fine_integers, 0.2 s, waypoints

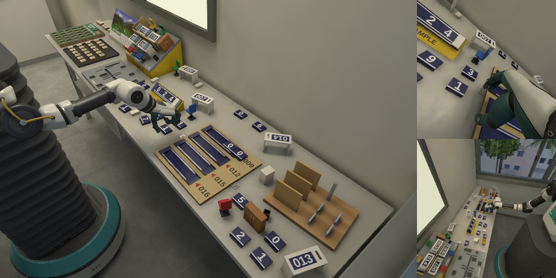R 463 -405 75, 1 -3 -100, 99 -15 1, 56, tips 15 11 124, 24 82 125, 7 83 125, -10 40 66, -21 39 60. Base. Camera 13 -1109 754, 51 53 -68, 71 -70 -1
46326,-40510,7477,23608,20346,-226,5645,1492,1113,12423,2358,8246,12538,665,8270,12545,-1006,3987,6615,-2145,3901,5950,0,0,0

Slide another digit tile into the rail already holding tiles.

48616,-35370,7331,23767,20342,-209,5611,1513,1068,12424,2358,8227,12537,669,8274,12546,-1005,3971,6546,-2131,3879,5970,-2,-17,0
